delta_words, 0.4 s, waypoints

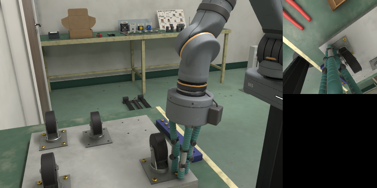R 87 389 498, -8 100 -4, -89 -9 -44, 15. Base. Camera 1215, -1 36 93, 100 2 0

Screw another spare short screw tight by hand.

R right 1 near 4 cw 31 close 15 B500499500
